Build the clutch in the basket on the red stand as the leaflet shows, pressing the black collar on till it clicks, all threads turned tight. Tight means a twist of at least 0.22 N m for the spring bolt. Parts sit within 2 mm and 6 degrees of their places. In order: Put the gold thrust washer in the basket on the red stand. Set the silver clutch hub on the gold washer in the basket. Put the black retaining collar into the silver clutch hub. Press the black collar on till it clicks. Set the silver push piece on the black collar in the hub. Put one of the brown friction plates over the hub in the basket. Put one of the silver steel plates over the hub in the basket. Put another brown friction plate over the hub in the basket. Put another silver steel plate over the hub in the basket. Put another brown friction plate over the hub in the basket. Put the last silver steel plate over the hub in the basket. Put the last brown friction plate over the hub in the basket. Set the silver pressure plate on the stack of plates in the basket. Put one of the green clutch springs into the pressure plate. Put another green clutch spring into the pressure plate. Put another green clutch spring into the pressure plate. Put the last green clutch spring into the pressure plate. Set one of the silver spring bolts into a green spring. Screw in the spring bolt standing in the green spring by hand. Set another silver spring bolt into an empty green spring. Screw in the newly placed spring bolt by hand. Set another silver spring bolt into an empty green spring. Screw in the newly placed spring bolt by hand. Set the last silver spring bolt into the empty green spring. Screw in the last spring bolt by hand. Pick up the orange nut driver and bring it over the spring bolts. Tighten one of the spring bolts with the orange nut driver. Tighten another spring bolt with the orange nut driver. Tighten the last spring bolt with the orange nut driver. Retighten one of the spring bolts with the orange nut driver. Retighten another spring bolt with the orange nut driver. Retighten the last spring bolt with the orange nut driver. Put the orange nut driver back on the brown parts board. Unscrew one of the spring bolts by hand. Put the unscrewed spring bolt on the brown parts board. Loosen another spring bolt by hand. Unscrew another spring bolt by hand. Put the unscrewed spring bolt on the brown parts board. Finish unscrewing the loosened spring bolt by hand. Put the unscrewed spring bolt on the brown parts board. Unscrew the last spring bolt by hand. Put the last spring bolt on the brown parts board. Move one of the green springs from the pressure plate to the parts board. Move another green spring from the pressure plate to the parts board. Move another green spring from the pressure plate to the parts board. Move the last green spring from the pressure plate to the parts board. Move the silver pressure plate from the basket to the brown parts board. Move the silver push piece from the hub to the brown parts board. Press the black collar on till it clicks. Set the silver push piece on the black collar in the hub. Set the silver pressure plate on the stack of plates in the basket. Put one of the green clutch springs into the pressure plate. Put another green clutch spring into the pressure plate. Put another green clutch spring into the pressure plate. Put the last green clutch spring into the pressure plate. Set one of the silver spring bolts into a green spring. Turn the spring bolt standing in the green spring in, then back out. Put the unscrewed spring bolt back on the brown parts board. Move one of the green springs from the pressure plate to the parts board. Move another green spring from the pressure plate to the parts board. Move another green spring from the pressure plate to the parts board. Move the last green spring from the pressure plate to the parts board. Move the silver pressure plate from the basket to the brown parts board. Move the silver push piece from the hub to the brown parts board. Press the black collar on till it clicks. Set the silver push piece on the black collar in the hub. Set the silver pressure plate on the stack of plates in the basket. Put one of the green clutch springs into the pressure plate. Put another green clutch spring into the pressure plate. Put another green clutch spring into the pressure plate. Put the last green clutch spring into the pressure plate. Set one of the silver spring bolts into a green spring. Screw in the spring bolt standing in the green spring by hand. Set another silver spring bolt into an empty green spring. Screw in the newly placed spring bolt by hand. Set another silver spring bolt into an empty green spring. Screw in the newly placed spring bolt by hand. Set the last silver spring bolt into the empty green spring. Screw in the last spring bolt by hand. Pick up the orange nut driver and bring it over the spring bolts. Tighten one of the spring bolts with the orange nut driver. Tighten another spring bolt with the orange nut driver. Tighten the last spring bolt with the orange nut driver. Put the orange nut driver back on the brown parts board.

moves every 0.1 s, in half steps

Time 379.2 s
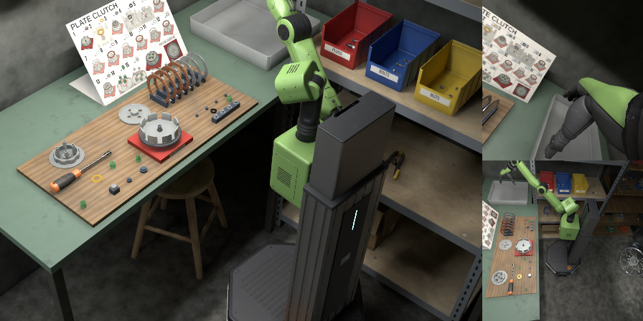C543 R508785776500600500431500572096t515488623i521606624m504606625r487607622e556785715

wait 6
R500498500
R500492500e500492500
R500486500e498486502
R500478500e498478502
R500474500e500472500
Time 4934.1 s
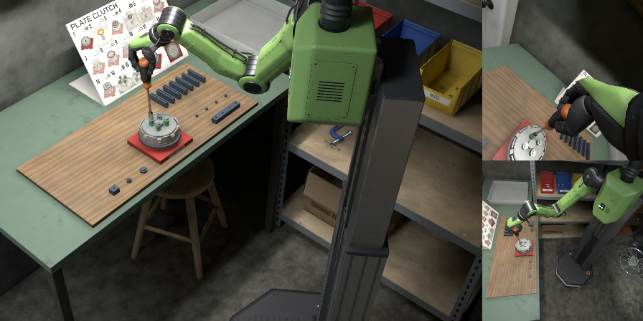C543 R443783653502600506418498557023t513527624i524564625m507566625r490543555e523776640

hold
Rt503516496i499495499m499490497
hold
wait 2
R500504500
hold
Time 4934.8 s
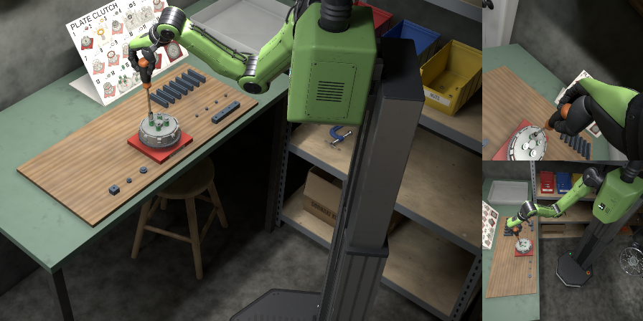C543 R442783653502600506418498557023t514528624i524565625m506566625r490543555e523776640

R502506502
hold
R500504502
hold
hold
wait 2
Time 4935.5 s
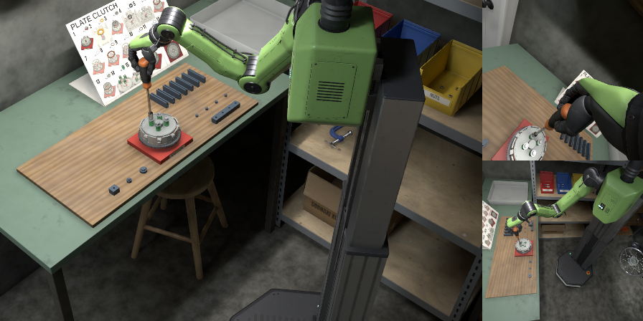C543 R442783653502600506418498557023t514528624i524565625m506566625r490543555e523776640

R502504502502498498500
R502504502504494496500
R502504504504492496500
R502502504506492496500
R502500504506492496500
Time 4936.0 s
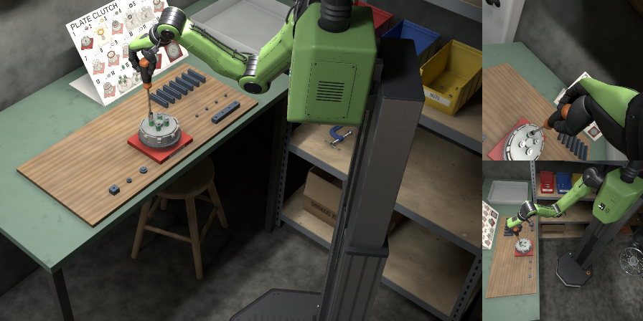C543 R443783654504599510415498553023t515527624i524565625m506566626r490543555e523776640

R502500502506492496500
R502500502506492496500
R502498502506492496500
R504498504506490498500
R504498504508490498500
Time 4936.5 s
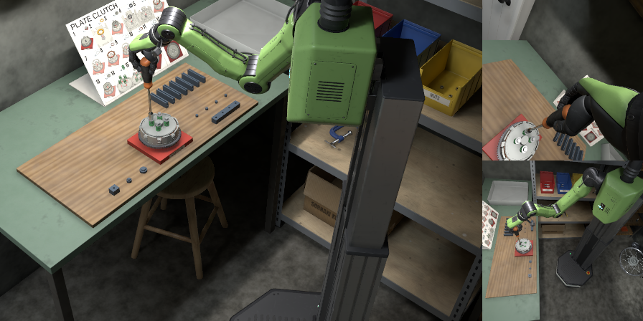C543 R444783655506599516411499546023t516527624i524565625m506566626r490543555e524776640

R504498504506492498500
R502498502504494498500
R502498502504496498500
R500500500
hold
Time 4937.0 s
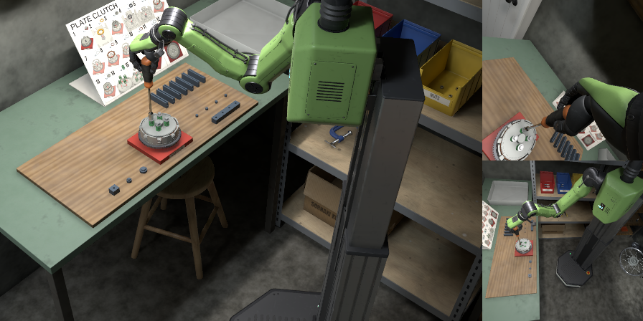C543 R444783655507598519409499542023t516528624i524565625m506566626r490543555e524776640

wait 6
R502498502
Rt500516495m500489495
hold
hold
R502498502498504500500t501525491i499490496m499485493r500500501
R502498502496508500500t503537484i498484494m499479490
R500498502494512500500t503538483
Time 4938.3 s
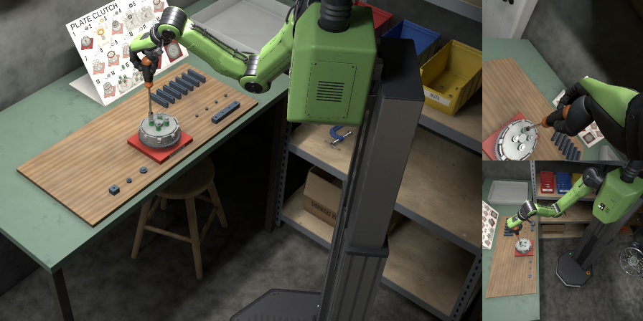C543 R444783656508598516411499545022t516528624i524564624m508566625r490543556e524776640

R500500502492514500500i497484494m498479489
R500500502492516502500
R502500504492516504500m497478489r500500499
R502498504494516504500
R502498502492516504500
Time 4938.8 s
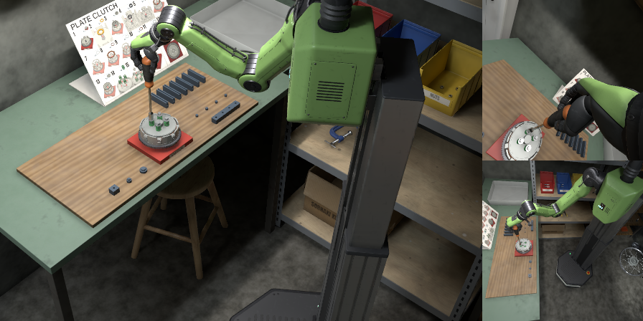C543 R444783656506599508418501557021t514528624i523564624m503565625r490543556e523775641

R502498502492516506500
R502498502492516506500
R502500504492516506500
R502500504492516506500
R502500502494514504500
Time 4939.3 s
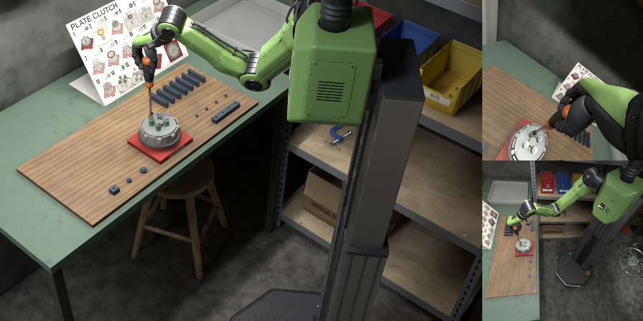C543 R444783656501600501427500568021t513528624i523563624m503565625r490543555e524775642

R502500502496510504500
R500500502498506502500
hold
hold
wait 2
R502500500498506502500
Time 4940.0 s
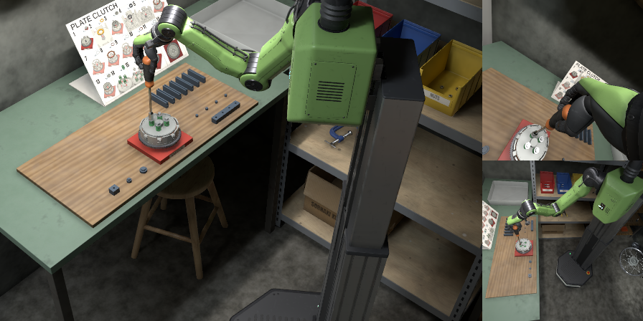C543 R444783656500600500429500570021t512528624i522563624m503565625r490543555e524775642

R502500500496512504500
R502500500492516506500
R502500500492518508500
R502500502494516508500
R502500502494512506500
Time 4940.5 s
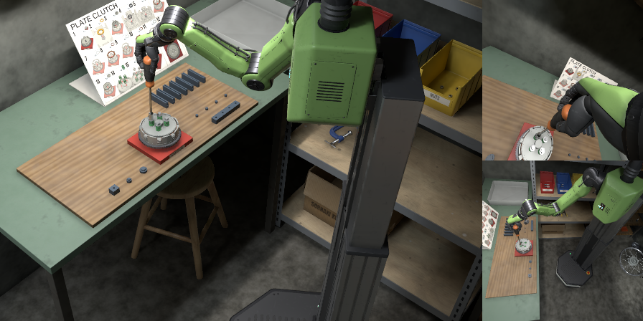C543 R445783657494600495438500578021t510528624i523562624m503566625r490543555e525775643

R500500500496508504500t510538483i499486495
hold
hold
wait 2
R500500498500498498500
R498500498502496498500t511539483
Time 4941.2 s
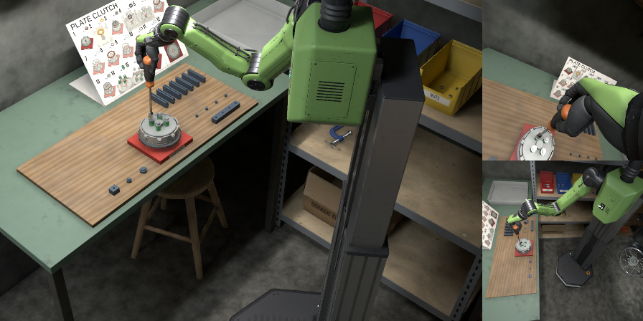C543 R445783656493600494439500579021t510528624i524562624m503566625r490543555e526775643

R496500496502492496500
R494500496504490496500
R494500496504490496500
R496500496504490496500
R496500496504490496500
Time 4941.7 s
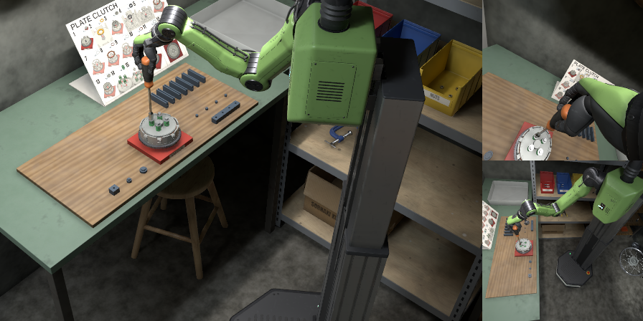C543 R444783656497600497432500573021t513528624i524563624m503565625r490543555e524775642

R496500496504492496500t509539482i497485494m502479490
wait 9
Rt505533487i499488496m501483493
Rt504528490i499490497m501485494
Rt504525492i499492498m501487495
Rt504522493i498493498m500488496
Rt503520494m500489496
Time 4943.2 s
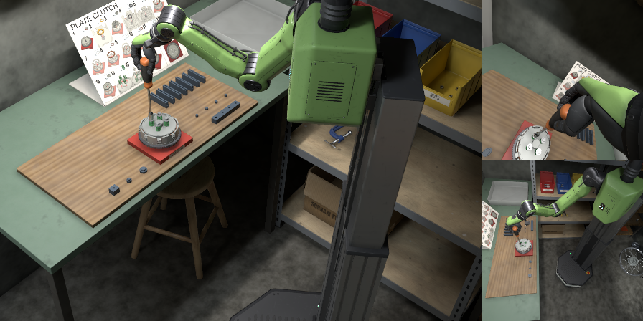C543 R443783656499600499429500571022t515527624i523564625m506565625r490543555e523775641

Rt503519494i499494498m500490496
Rt503518495
Ri499495498
R500502498500500500500t502513497i499496499m500493498
Rt500505499i500499500m500497499
Rt500499500i500501500m500501500
Rt500498500i500502500m500502500
Rt500497500i500503500m500503500
Rt500497500i500504500m500504500
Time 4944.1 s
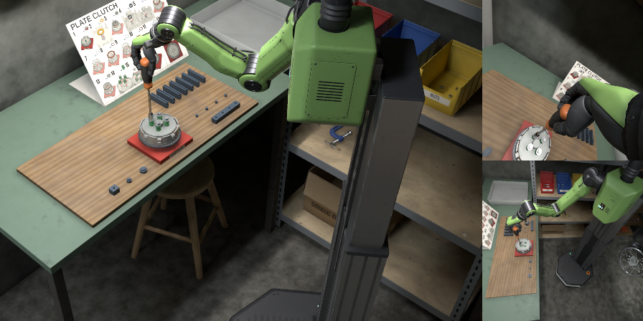C543 R443784656499600499429500570028t515524625i523566625m506568625r490543555e524775641

Rt500490499i500512500m500511500r500498504
Rr500497506
Rt500494500r500497507
Rr500499506
Rr500500504
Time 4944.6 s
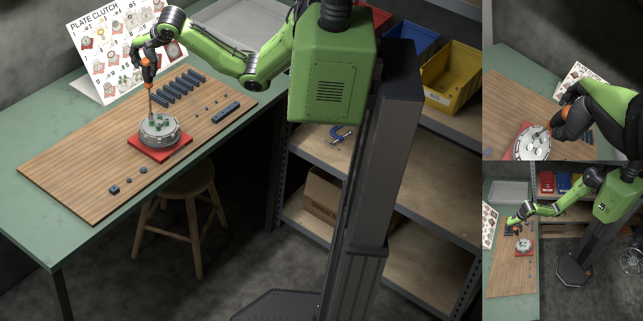C543 R443784655499600499429500571048t515515624i523578625m506579625r490540563e524775641

Rr500500503
hold
Rr500500501
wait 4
R500500500502496498500
R500500500504492498500
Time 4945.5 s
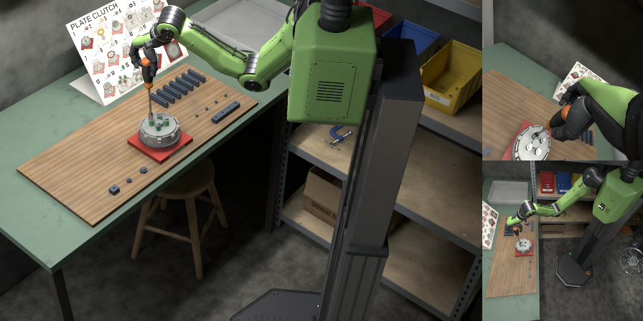C543 R443784656500600499428500569049t515515625i523578625m506579625r490540566e523775641

R500500498506486496500
R500500498510482493500
R500498498510480491500
R502498500510480491500
R502500500512480491500
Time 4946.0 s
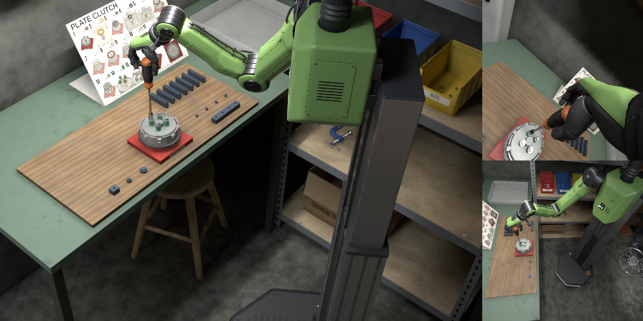C543 R444783656506600508418500557049t515515625i523578625m506579625r490540566e523775641

R502500498512480493500
R502500498508484496500
R502500498506488496500
hold
hold
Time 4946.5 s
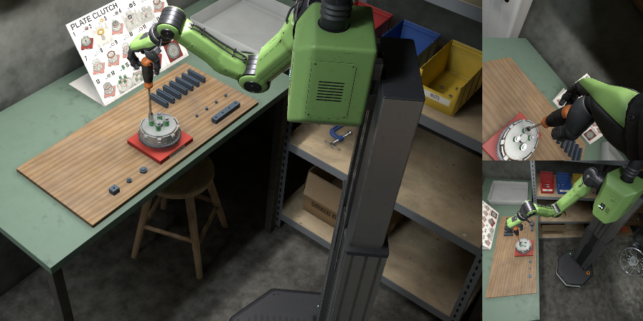C543 R444783656508599515412500548049t515515625i523578625m506579625r490540566e523775640

R498500500500500500500
hold
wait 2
Rt500505500i501496501m500495501
Rm500495501
Rt500505500i500496500m500495500
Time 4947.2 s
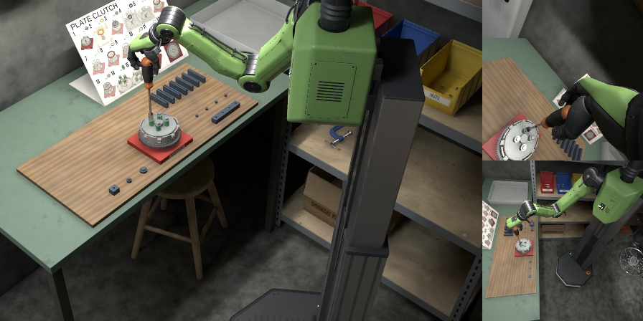C543 R444783656508599515412500548042t515518625i524575626m506575626r490540566e523775640

Rt500505500i500494500m500494500
Rt500505500i500494500m500494500
Rt500505500i500495500m500494500
Rt500505500i500494500m500494500
Rt500505500i500494500m500494500
